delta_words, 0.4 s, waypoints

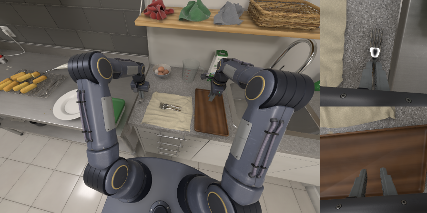R 314 550 472, 0 100 0, 19 0 98, 25. L -126 611 539, 0 100 0, -98 0 19, 5. Base. Head 11 54. Camera 634, 0 81 59, 100 0 0

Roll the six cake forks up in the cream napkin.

R right 0 L right 4 up 20 near 2 cw 6 close 2 B500500500
